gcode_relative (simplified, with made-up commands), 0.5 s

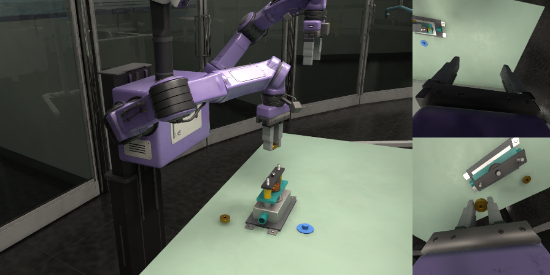R 445 -43 186, 0 1 -100, -32 -95 -1, 29. L 476 241 393, 0 0 -100, 0 100 0, 94. Base. Camera 793 -1079 609, -45 82 -35, 88 47 -3

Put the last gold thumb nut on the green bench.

T1 G91 G1 X-52.6 Y22.1 Z-81.4 A-0.1 B-0.1 C-13.4 S23.4
